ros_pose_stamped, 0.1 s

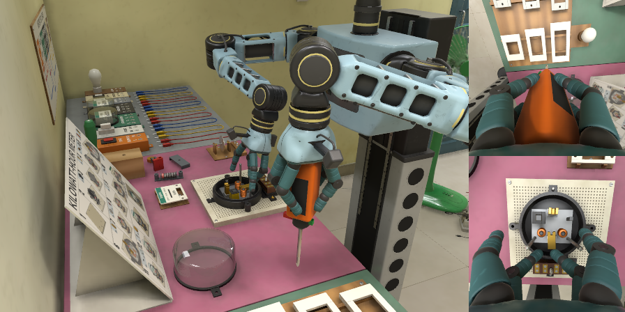R 369 -8 80, 28 1 -96, 4 -100 0, 112, tips 18 -72 129, 19 57 134, -19 13 131, -19 -14 131. L 432 393 258, 0 0 -100, 100 -9 0, 19, tips 19 17 130, 19 -18 130, -19 -17 130, -19 17 130. Base. Camera 718 868 612, -30 -84 -45, -94 34 -1
right_pose: {position: {x: 0.3685, y: -0.0081, z: 0.0801}, orientation: {x: -0.990, y: -0.020, z: -0.142, w: 0.004}}
right_gripper: {position: 0.1117}
right_thumb: {thumb_x: 0.0184, thumb_y: -0.0716, thumb_z: 0.1286}
right_index: {index_x: 0.0186, index_y: 0.0568, index_z: 0.1339}
right_middle: {middle_x: -0.0186, middle_y: 0.0131, middle_z: 0.1306}
right_ring: {ring_x: -0.0186, ring_y: -0.0144, ring_z: 0.1310}
left_pose: {position: {x: 0.4316, y: 0.3933, z: 0.2581}, orientation: {x: 0.737, y: 0.676, z: 0.001, w: 0.001}}
left_gripper: {position: 0.0193}
left_thumb: {thumb_x: 0.0189, thumb_y: 0.0175, thumb_z: 0.1303}
left_index: {index_x: 0.0186, index_y: -0.0180, index_z: 0.1302}
left_middle: {middle_x: -0.0186, middle_y: -0.0169, middle_z: 0.1304}
left_ring: {ring_x: -0.0186, ring_y: 0.0168, ring_z: 0.1304}
base: {forward: 0.0000, left: 0.0000, turn_left: 0.000}

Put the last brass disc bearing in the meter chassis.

right_pose: {position: {x: 0.3775, y: -0.0174, z: 0.0746}, orientation: {x: -0.974, y: -0.003, z: -0.226, w: 0.001}}
right_thumb: {thumb_x: 0.0184, thumb_y: -0.0718, thumb_z: 0.1285}
right_index: {index_x: 0.0186, index_y: 0.0564, index_z: 0.1340}
right_middle: {middle_x: -0.0186, middle_y: 0.0128, middle_z: 0.1305}
right_ring: {ring_x: -0.0186, ring_y: -0.0140, ring_z: 0.1309}
left_pose: {position: {x: 0.4315, y: 0.3931, z: 0.2591}, orientation: {x: 0.737, y: 0.676, z: 0.002, w: 0.001}}
left_gripper: {position: 0.0046}
left_thumb: {thumb_x: 0.0175, thumb_y: -0.0099, thumb_z: 0.1159}
left_index: {index_x: 0.0206, index_y: 0.0250, index_z: 0.0982}
left_middle: {middle_x: -0.0156, middle_y: 0.0251, middle_z: 0.0994}
left_ring: {ring_x: -0.0166, ring_y: -0.0262, ring_z: 0.0984}
base: {forward: 0.0001, left: 0.0001, turn_left: 0.000}
